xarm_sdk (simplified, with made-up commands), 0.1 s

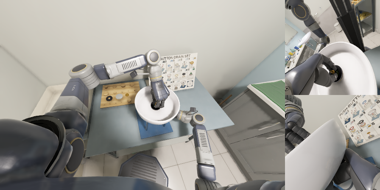R 404 4 138, -42 90 -14, 91 42 0, 13, tips 15 28 124, 15 67 125, 7 46 63, -10 43 56, -22 42 51. L 404 11 219, 0 0 -100, 80 60 0, 7, tips 17 -37 123, 24 -59 125, 6 -59 124, -10 -42 56, -22 -42 51. Base. Head 13 52. Camera 107 17 660, 60 14 -79, 23 -97 0
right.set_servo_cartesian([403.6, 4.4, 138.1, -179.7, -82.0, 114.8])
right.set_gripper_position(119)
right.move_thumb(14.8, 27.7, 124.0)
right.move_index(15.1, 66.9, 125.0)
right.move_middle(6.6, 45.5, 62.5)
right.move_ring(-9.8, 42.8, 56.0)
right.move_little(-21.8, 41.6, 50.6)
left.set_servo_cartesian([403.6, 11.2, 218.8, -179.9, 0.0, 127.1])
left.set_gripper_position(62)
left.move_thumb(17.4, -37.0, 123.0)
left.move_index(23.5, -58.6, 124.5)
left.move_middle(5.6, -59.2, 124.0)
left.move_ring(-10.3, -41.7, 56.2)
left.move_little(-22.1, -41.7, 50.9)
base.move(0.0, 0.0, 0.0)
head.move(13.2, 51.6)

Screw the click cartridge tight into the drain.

right.set_servo_cartesian([403.8, 4.3, 137.6, -179.6, -82.0, 114.7])
right.set_gripper_position(4)
right.move_thumb(18.7, 63.8, 108.0)
right.move_index(21.7, 31.1, 108.0)
right.move_middle(6.6, 44.8, 63.4)
right.move_ring(-10.0, 42.6, 55.9)
right.move_little(-21.5, 41.6, 50.5)
left.set_servo_cartesian([403.9, 10.0, 218.8, -179.8, 0.1, 127.0])
left.set_gripper_position(63)
left.move_thumb(16.3, -38.0, 122.0)
left.move_index(23.4, -59.7, 124.5)
left.move_middle(5.6, -60.4, 124.0)
left.move_ring(-10.4, -41.2, 56.1)
left.move_little(-21.6, -41.7, 50.8)
